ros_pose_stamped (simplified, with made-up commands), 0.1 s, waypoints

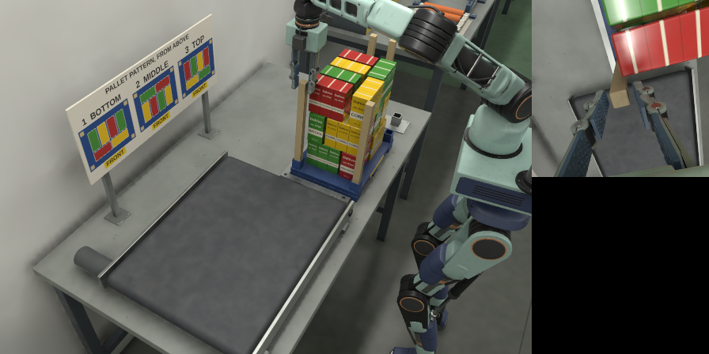R 563 44 290, 0 0 -100, -99 12 0, 38. Base. Camera 174 1191 1065, 29 -66 -69, -91 -41 0
pose: {position: {x: 0.5628, y: 0.0439, z: 0.2902}, orientation: {x: -0.664, y: 0.748, z: 0.000, w: 0.000}}
gripper: {position: 0.0383}
base: {forward: 0.0000, left: 0.0000, turn_left: 0.000}

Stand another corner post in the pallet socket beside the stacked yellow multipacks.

pose: {position: {x: 0.5628, y: 0.0438, z: 0.2902}, orientation: {x: -0.668, y: 0.744, z: -0.002, w: -0.001}}
gripper: {position: 0.0401}
base: {forward: 0.0004, left: 0.0004, turn_left: 0.000}
